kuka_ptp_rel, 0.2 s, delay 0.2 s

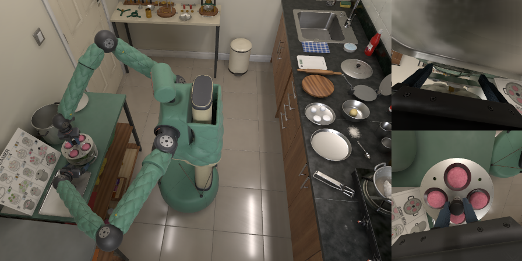R joints 145 -9 -136 99 -23 52 135, 642 211 931, 0 0 -100, -98 -20 0, 29. L joints 107 76 -119 117 145 -47 103, 638 295 807, 3 -85 -53, 100 4 0, 110. Torso joints 454. Base. Camera -199 1069 2274, 7 -60 -80, -100 -9 -2

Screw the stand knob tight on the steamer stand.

R: PTP_REL {A1 0.04, A2 -0.08, A3 -0.06, A4 -0.04, A5 0.13, A6 0.08, A7 0.24}
R: GRIP(43.6)
